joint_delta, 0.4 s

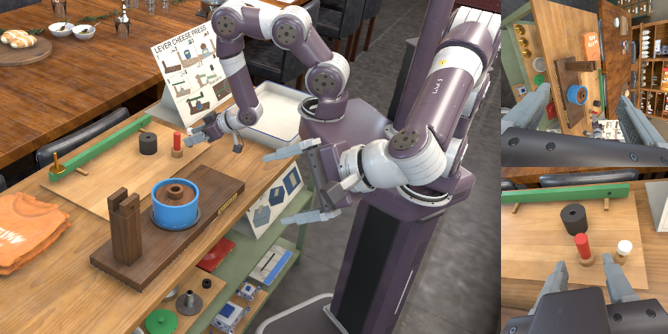R joints 49 46 35 122 0 -77 0, 312 -475 95, 53 -61 -59, -75 -66 0, 52. L joints 28 10 16 90 -122 -71 -40, 500 222 453, 44 -68 -59, 1 -65 76, 94. Torso joints 807. Base. Camera 914 716 947, -47 -67 -58, -85 52 9

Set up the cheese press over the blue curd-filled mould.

R498536476442502546500500 B500500500
